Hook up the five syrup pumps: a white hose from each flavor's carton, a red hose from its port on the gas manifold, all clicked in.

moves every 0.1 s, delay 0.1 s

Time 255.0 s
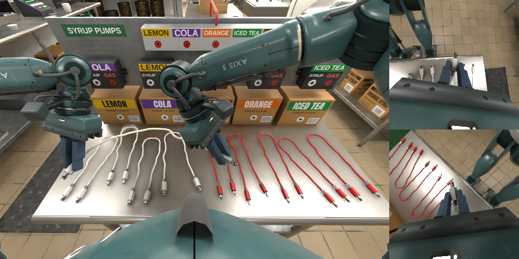C546 R524583307550582472451500413016e566511308 L431583301476582447409500541016e387521287 E500546

R540501503500483499500 L521502510500538501500e535482527
R539500505500483500500 L522503511501538501500e536482523
R536499507499481500500 L524504513501537500500e537482520
R533496510499480500500 L526504515501537501500e535487518
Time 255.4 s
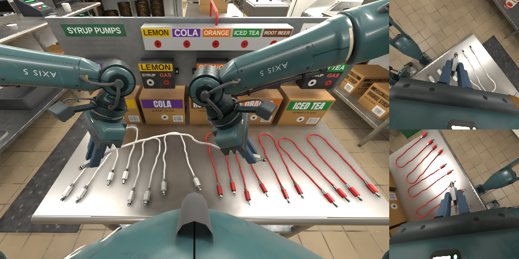C546 R541584309556582486476500403016e580509305 L441585306451582470446498584016e404513298 E500546

R530494513500478499500 L528506517502537501500e535495517
R528492516500476499500 L531507520503538501500
R524490518500474500500 L533508522504537500500
R520487522500473500500 L535510525505536499500
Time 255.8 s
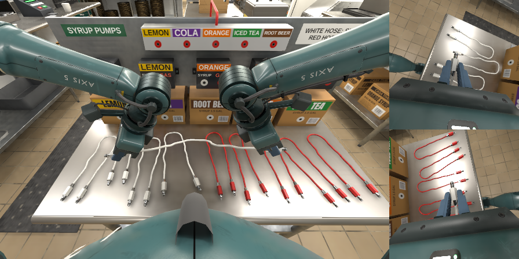C546 R553582314558581504506500400016e589507300 L452587312441581500494496600016e416512304 E500546

R517484526500470500500 L539511528506537498500
R513482529499469500500 L542512530507537497500
R509479532499467500500 L545514533507537496500
R506477535500465500500 L546515535507537495500
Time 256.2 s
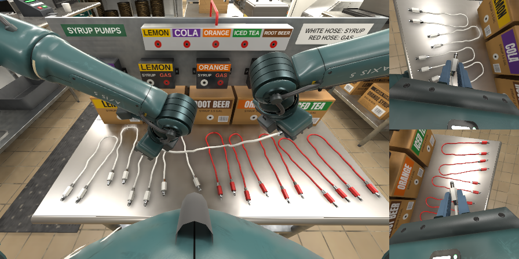C546 R560575325550582528548500413016e601506292 L469592324454581537547487587016e427513308 E500546

R505477537500463500500 L548516537507537493500
R503481538499464500500 L546517539505535492500
R500487540499467500500 L542519541504532493500
R497495543500470500500 L536522543503530494500
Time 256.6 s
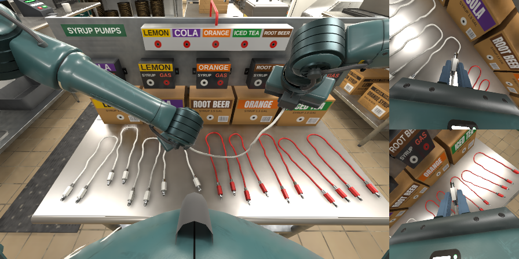C546 R563565341529582549586500450016e613508282 L489599340489579561584475548016e430518310 E500546

R495503544500473500500 L530524544501526495500
R494509542500478500500 L524524543500521496500
R492515538500483500500e492507514 L517523540500517497500
R492516530500488500500e491504513 L510518532500511498500
